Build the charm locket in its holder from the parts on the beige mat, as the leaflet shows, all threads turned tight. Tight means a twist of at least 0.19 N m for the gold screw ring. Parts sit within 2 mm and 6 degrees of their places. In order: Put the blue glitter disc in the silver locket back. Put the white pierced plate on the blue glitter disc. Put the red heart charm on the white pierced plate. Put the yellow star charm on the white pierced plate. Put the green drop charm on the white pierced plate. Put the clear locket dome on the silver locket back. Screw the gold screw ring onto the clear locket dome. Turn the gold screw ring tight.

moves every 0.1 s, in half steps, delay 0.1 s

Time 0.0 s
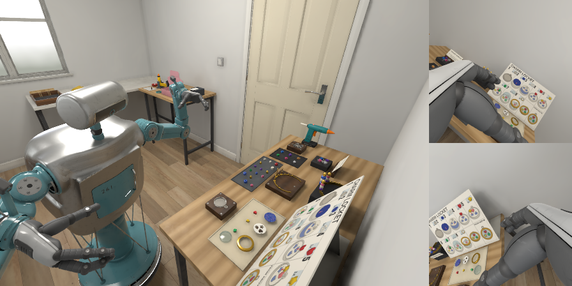C528 R434588324575527561554528421096t515488623i521606624m504606625e354633302 L473570471497524403400502504096t515512623i521394624m504394625e446631536

hold
R498496500 L500496500
R498484502e484478500 L498486502e500488500
R496470502e472460501 L496472502e498476500
R496458502500500498500e468446504 L494458503500500498500e494462501
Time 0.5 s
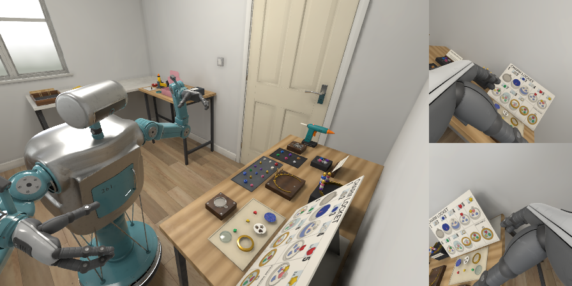C528 R434586325575527561554528421096t515488623i521606624m504606625e353632302 L473568471497524403400502504096t515512623i521394624m504394625e447630536

R498452500e474440503 L496452502e495452505
R500446500e480434500 L500446500e497446506
R498446500e484438502 L500446500e497446506
R498452500e487446506 L498452500e493452505
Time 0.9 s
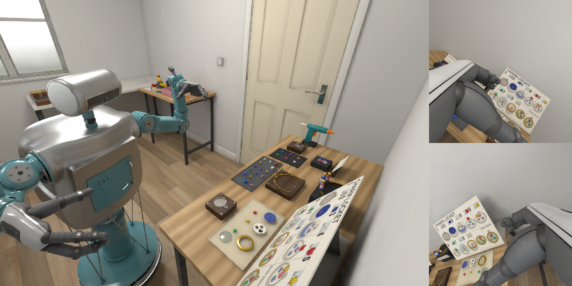C528 R434575325575527561555528421096t515488623i521606624m504606625e347619302 L472557472497523403400503504096t515512623i521394624m504394625e446620537

R500456500e487450508 L498456500e491456505
R502458500e489450507 L500458500e490458503
R500456500e489450507 L502456500e490456503
R500454500e489448507 L502454500e491454505
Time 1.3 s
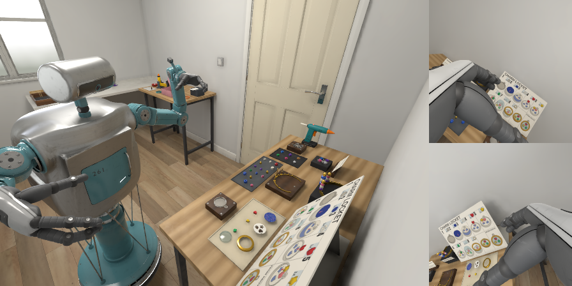C528 R434566325575527561555528421096t515488623i521606624m504606625e344608303 L472548472497524403400503504096t515512623i521394624m504394625e444610538

R500456498e489450507 L502454500e491454505
R502456498e491450507 L502456500e492454503
R502454500e493448507 L502454498e492454503
R502456500e493448507 L502456500e492454503
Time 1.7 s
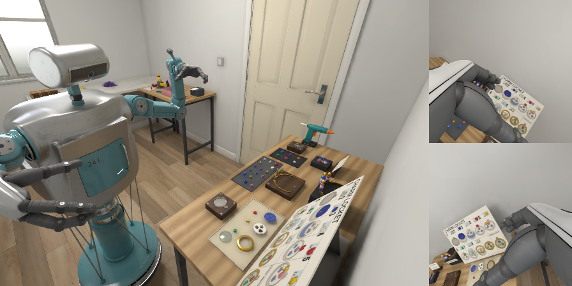C528 R434556325575527561555528421096t515488623i521606624m504606625e342598305 L473538472497524403400503504096t515512623i521394624m504394625e443600539

R502460500e491452507 L500458500e492456503
R502464498e491456507 L502464498e494462501
R502472498e489462507 L504472498e494470497
R502486500500500502500e491474505 L504484498500500502500e496482497
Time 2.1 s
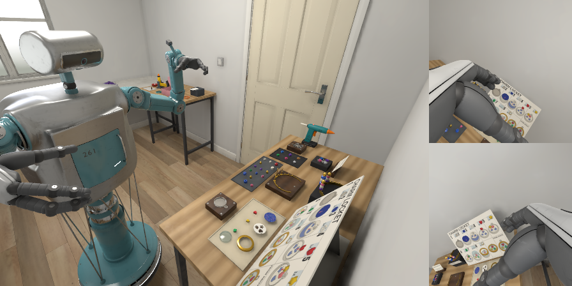C528 R434548325575527561555528421096t515488623i521606624m504606625e340588306 L473530471497524403400503504096t515512623i521394624m504394625e441591539

R502496500 Le500494496
R502500498
hold
hold
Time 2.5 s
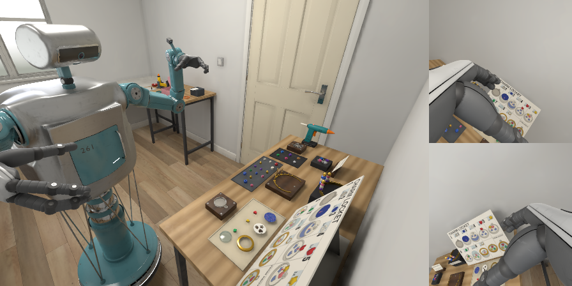C528 R435548324574528561554528421096t515488623i521606624m504606625e339584307 L473529471497524403400502504096t515512623i521394624m504394625e441589538

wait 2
Ri499500500m500495500
Ri497500500m500471496
Ri495500500m501446477
Ri495500500m502447460 L500500500
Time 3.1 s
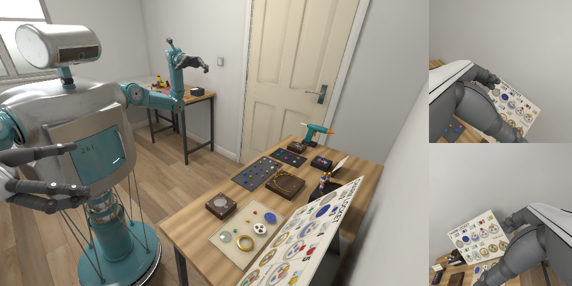C528 R434547324574527561554528421096t515488623i520606624m504597625e339584307 L473529471497524403400502504096t515512623i521394624m504394625e441589539

Rm502467455
hold
hold
Rm500500496
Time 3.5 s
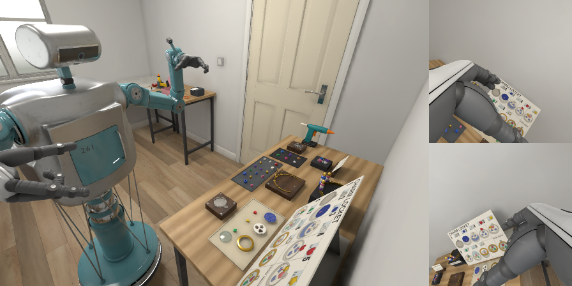C528 R434547324574527561554528421072t515488623i515605624m506545582e339584307 L473529471497524403400502504096t515512623i521394624m504394625e441589538

Rm500500498
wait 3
R500502500
R502508500
R504516500
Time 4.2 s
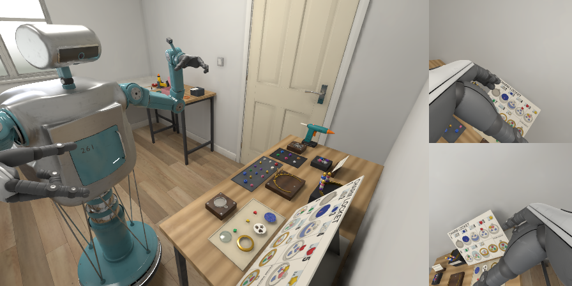C528 R434547324574527561554528421072t515488623i515605624m506544574e339584307 L473529471497524403400502504096t515512623i521394624m504394625e441589538

R504526500500498498500
R504534498
R503544496498498498500e488534514
R503552496
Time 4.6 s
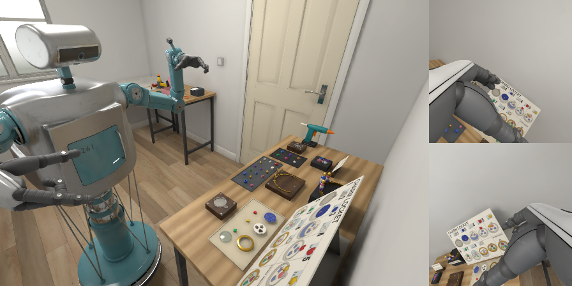C528 R435552324574527562555528421072t515488623i515605624m506544574e337588308 L473529471497524403400502504096t515512623i521394624m504394625e441589538

R503560496498498498500
R499566494498500498500
R493574495496500499500
R489580493494502499500
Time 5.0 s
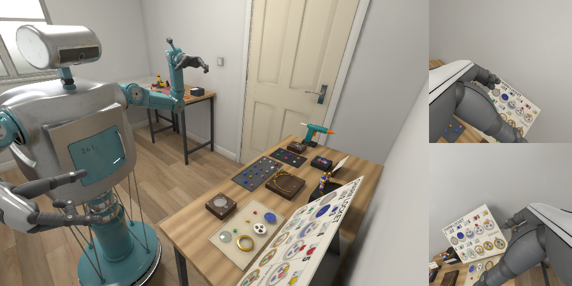C528 R436562323574527562556526422072t515488623i515605624m506544574e333596312 L473529471497524403400502504096t515512623i521394624m504394625e441588539

R485584494494502501500
R477588495494504501500
R471590493492504501500
R463590494490504503500
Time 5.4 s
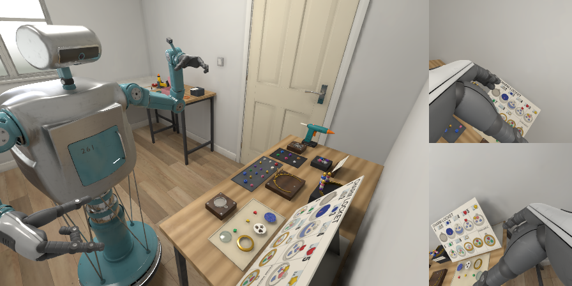C528 R433582322575529559555522420072t515488623i515605624m506544574e323605320 L473529471497524403400502504096t515512623i521394624m504394625e441589539

R457590495488506503500e434518550
R451588496487508506500e430510553
R445584497487506508500e430504553
R441578499485506508500e432496551
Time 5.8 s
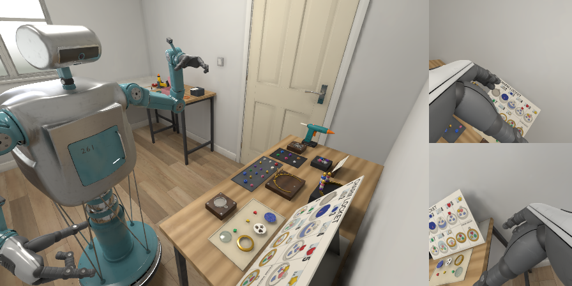C528 R424601320577536554551516416072t515488623i515605624m506544574e309609331 L473529471497524403400502504096t515512623i521394624m504394625e441589539

R439572499485506508500e433490548
R438564502483506510500e437484548
R438558502483504512500e443478543
R440550503485504512500e448474539
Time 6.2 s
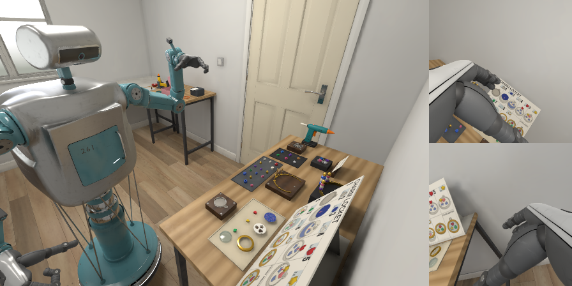C528 R411616320576546546547510412072t515488623i515605624m506544574e295608341 L473529471497524403400502504096t515512623i521394624m504394625e441589539

R444544503487502510500
R450536504487502510500
R456528503487500510500
R464522504489500507500e472476520
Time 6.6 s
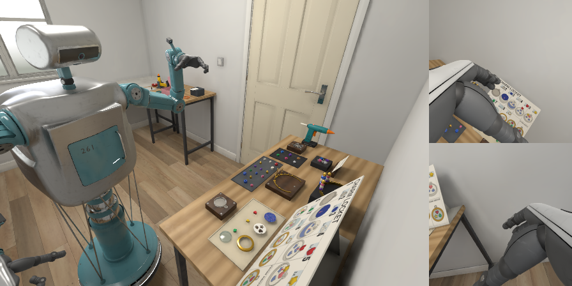C528 R399626320574556539545504411072t515488623i515605624m506544574e285603349 L473529471497524403400502504096t515512623i521394624m504394625e441589539

R472516501493500505500
R480512502497500504500
R488506501
R496502500498500502500
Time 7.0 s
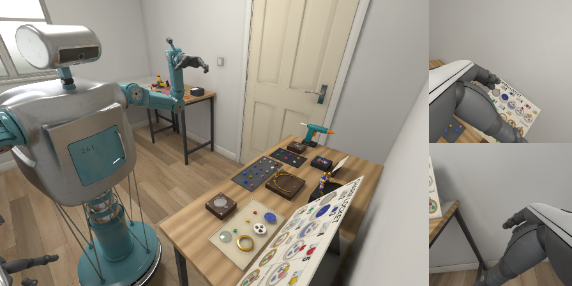C528 R393630320571561535544500410072t515488623i515605624m506544574e280599352 L473529471497524403400502504096t515512623i521394624m504394625e441589539

hold
R500500500500500500500
R500500500
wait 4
B501503499
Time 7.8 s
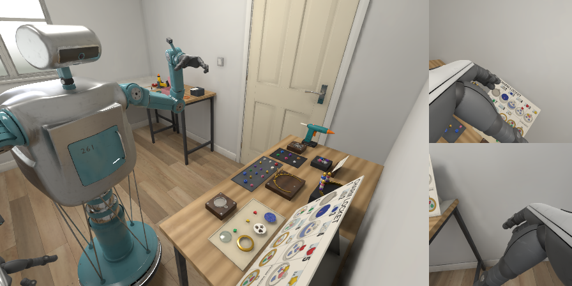C528 R392630320571562535544500410072t515488623i515605624m506544574e280598353 L473529471497524403400502504096t515512623i521394624m504394625e441589539

B503508498
B506515496
B509522495
B512529493
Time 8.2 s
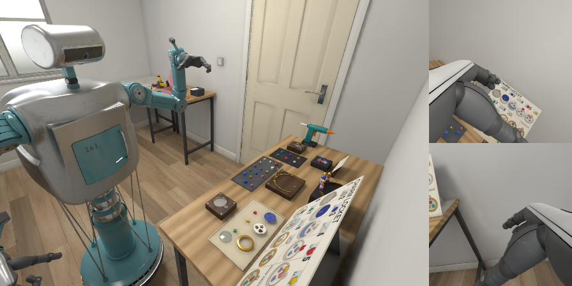C528 R395630323571561535544500410072t515488623i515605624m506544574e282598355 L477529473496524403400502505096t515512623i521394624m504394625e444589540

B514536491
B516541489
B518546488
B520551487
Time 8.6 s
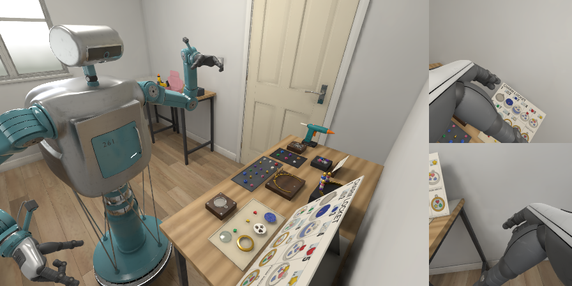C528 R405630333572562532541500409072t515488623i515605624m506544574e293598367 L492529480493524403400502507096t515512623i521394624m504394625e459588548

B522555486
B524559485
B525562485
B525564484
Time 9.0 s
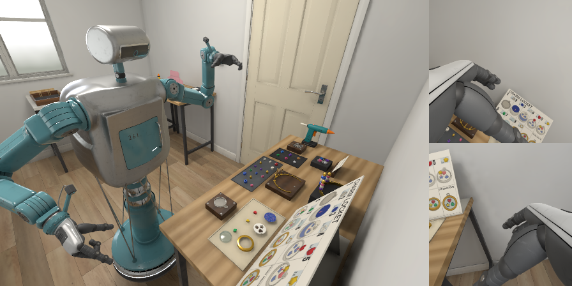C528 R422630347573562529537500407072t515488623i515605624m506544574e310598386 L514529490489524403401502512096t515512623i521394624m504394625e484588559

B526565483
B527566483
B527566483
B526566483
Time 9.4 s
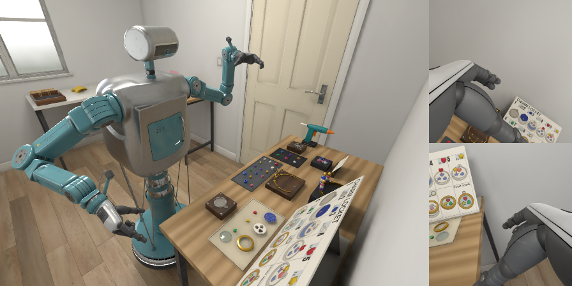C528 R441630362575562525532500405072t515488623i515605624m506544574e331598407 L541529501484524404401502517096t515512623i521394624m504394625e514588571

B526565484
B525562484
B524559485
B522556486
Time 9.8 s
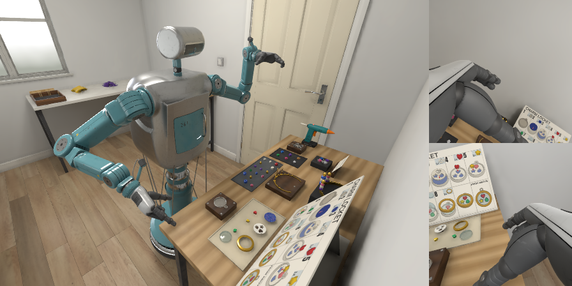C528 R461630377576562522527500404072t515488623i515605624m506544574e354598427 L568529510479524405402502522096t515512623i521394624m504394625e545588582

B521552487
B519547488
B517542489
B514537491
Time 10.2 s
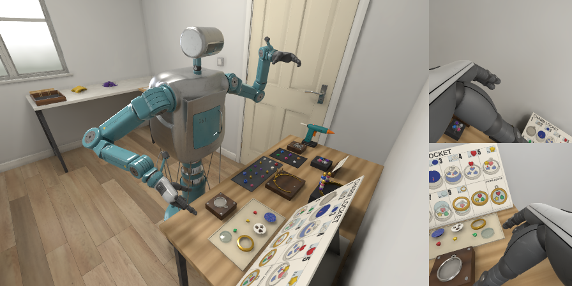C528 R478630387576562519524500403072t515488623i515605624m506544574e373598442 L590529517476524406403502525096t515512623i521394624m504394625e570588589

B512531492
B509524494
B507517496
B504510497
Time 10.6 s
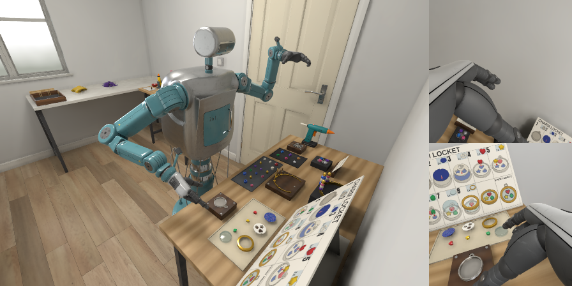C528 R487630393577562517522500402072t515488623i515605624m506544574e385598451 L602529520474524406404502528096t515512623i521394624m504394625e585588593

hold
hold
hold
hold
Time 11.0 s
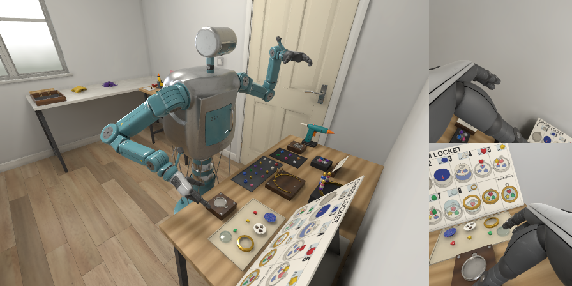C528 R488630393577562517521500402072t515488623i515605624m506544574e387598452 L603529520473524407404502528096t515512623i521394624m504394625e588589593

hold
hold
hold
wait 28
R504500500500500502500i500498501
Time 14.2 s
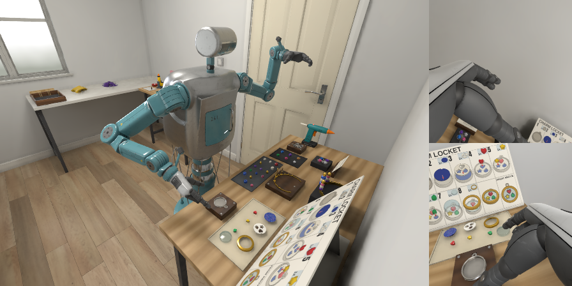C528 R488630393577562517521500402072t515488623i515605624m506544574e387598452 L603529520473524407404502528096t515512623i521394624m504394625e588589594

R524496497499500508500t500506502i500489502
R550492494496500519500t500511501i500483499
R577498489493500529500t500511501e565556422
R593506485492500537500t500511500i500490491e585550387
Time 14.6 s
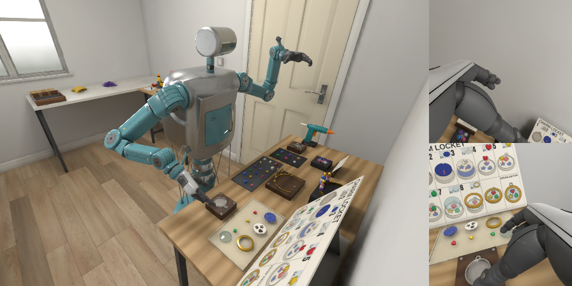C528 R495630393571568516521500402057t515495625i515591625m506544574e391604449 L603529520473524407404502528096t515512623i521394624m504394625e588589594

R597514482491500539500t500509496
R597518482491500539500t500511490i500496493e634556407
R601520484491500541500t500511484i500496492e662566440
R613526484491500543500t500507490i500498497e683550449
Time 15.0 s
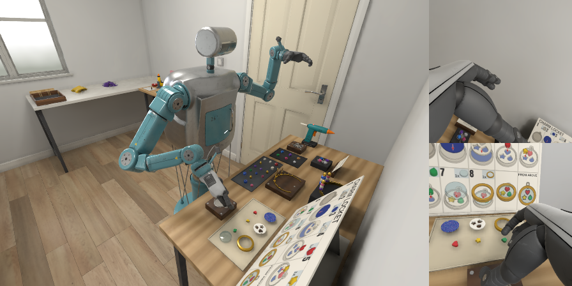C528 R514634389550586511521500402039t516509619i515583616m506544574e413615428 L603529520473524407404502528096t515512623i521394624m504394625e588588594

R621530483491498545500t500504502i501492496m500500499e685522451
R617532484489498546500t500499500i500499497m499500500e673498461
R607530487489498544500t500502498i500498500m499500500e654484475
R591528489490500535500t500509494i500495500m500500498e628476488
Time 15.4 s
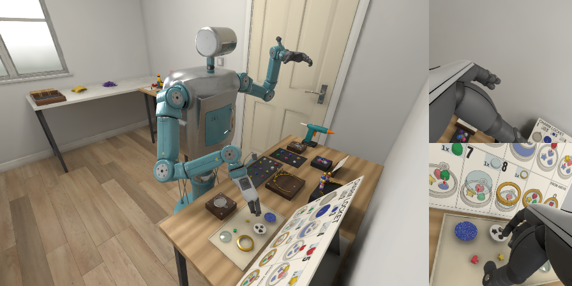C528 R536641386519598505521500402032t516514614i516578610m506544574e450621419 L603529520473524407404502528096t515512623i521394624m504394625e588588594

R571526491493500527500t500514495i501489499m501500497
R549524492496500519500t500510497i501491498m501500497
R530520496497500510500t500504499i501496499m500500497
R514512498t500489500i499510499m500500503
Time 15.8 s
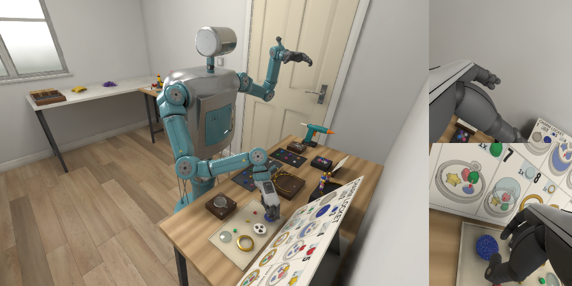C528 R549646384500600500521500402015t516526608i517569610m506544571e472616418 L603529520473524407404502528096t515512623i521394624m504394625e588588594

hold
hold
hold
R500508498500498500500
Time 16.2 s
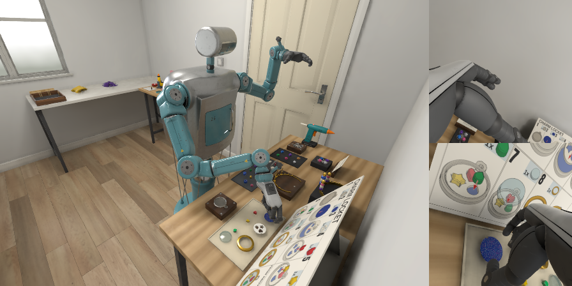C528 R550647384500600500521500402031t516515608i516579609m506544574e474616418 L603529520473524407404502528096t515512623i521394624m504394625e588589593

R500516498
R500520498
R500518500
R500514500
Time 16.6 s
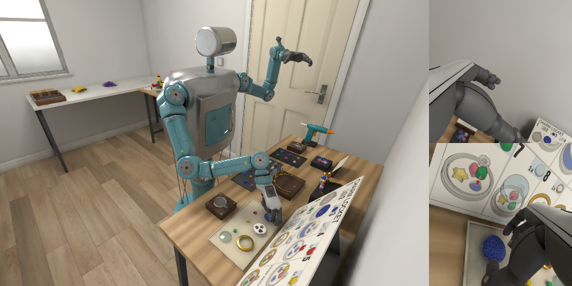C528 R550650383500600500522500402032t516515608i516579609m506544574e473616419 L603529520473524407404502528096t515512623i521394624m504394625e588589593

R500510500
hold
hold
hold
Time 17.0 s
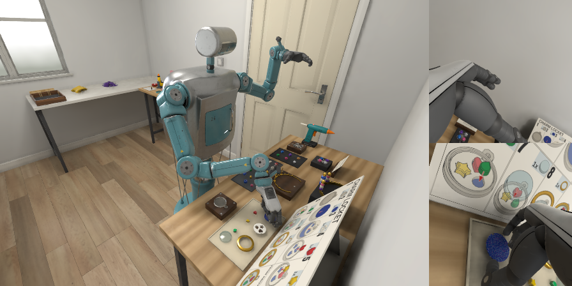C528 R550652383500600500522500402032t516515608i516579609m506544574e473617419 L603529520473524407404502528096t515512623i521394624m504394625e588589593

hold
Rt500502498i500497498
Rt501505498i501495498
Ri501496499
Rt501505499i501495500
Rt500504500i500495500
Ri500495500
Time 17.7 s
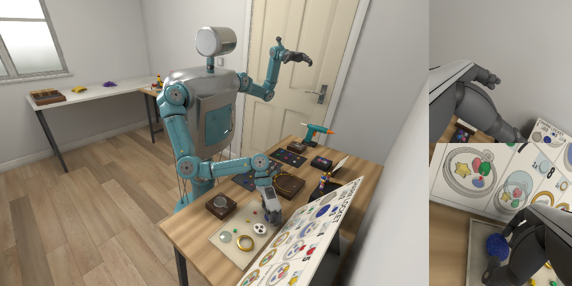C528 R550652383500600500522500402024t517520606i517574607m506544574e473617419 L603529520473524407404502528096t515512623i521394624m504394625e588589593

Rt499500500i500499500
Rt500502499i501497499m500500497
hold
Rt500504499i500496499m500500497
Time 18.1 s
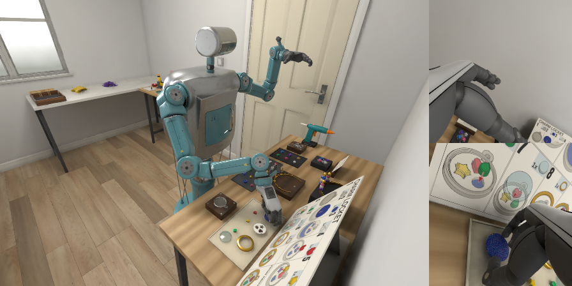C528 R550652383500600500522500402024t516519607i517573608m506544573e473617419 L603529520473524407404502528096t515512623i521394624m504394625e588589593

Ri500496499m500500497
Rm500500497
Rm500500497
hold
Rm500500497e494492485
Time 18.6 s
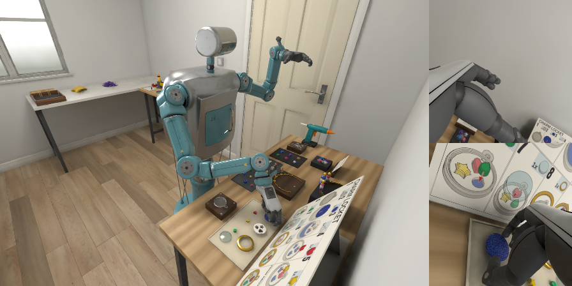C528 R550652383500600500522500402024t516520607i516573608m506544568e473617419 L603529520473524407404502528096t515512623i521394624m504394625e588589593

R500500502e490476465
Re488462451
R500500500502500500500m500501498e490454449
Re492452451
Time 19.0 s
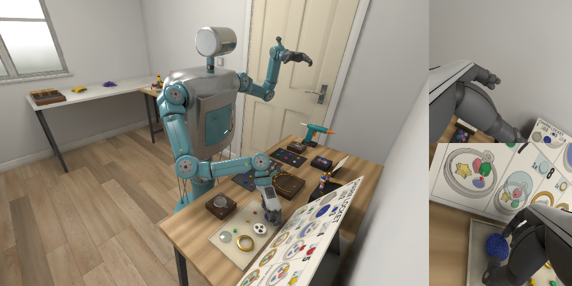C528 R550652384500600499522499402024t516520607i516573608m506544566e471612413 L603529520473524407404502528096t515512623i521394624m504394625e588588594

Re496450454
Re499448458
Re501446462
Re506444465
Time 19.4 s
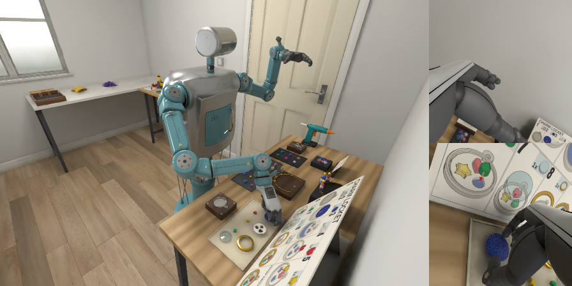C528 R550652384500600500522500402024t516520607i516573608m506545564e471602404 L603529520473524407404502528096t515512623i521394624m504394625e588589594

Re508444469
Re511442474
Re513442478
Re518440482
